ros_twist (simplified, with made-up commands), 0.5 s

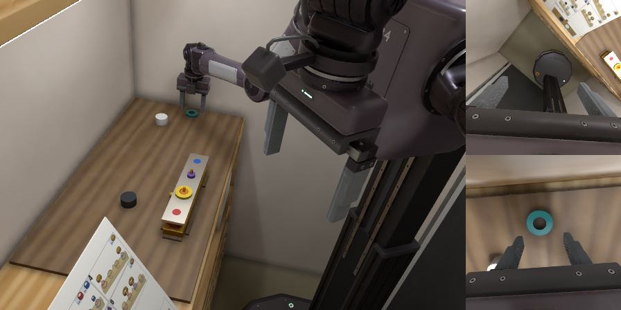R 232 -688 56, 0 0 -100, -89 46 0, 62. L 354 228 532, 0 0 -100, 19 -98 0, 110. Base. Camera 564 512 809, -31 -73 -61, -94 31 11

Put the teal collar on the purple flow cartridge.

right_twist: {linear: {x: -0.009, y: -0.032, z: -0.016}, angular: {x: 0.00, y: 0.00, z: -0.02}}
right_gripper: {position: 0.062}
left_twist: {linear: {x: 0.000, y: 0.001, z: 0.000}, angular: {x: 0.00, y: 0.00, z: 0.00}}
left_gripper: {position: 0.110}
cmd_vel: {linear: {x: 0.000, y: 0.000}, angular: {z: 0.000}}
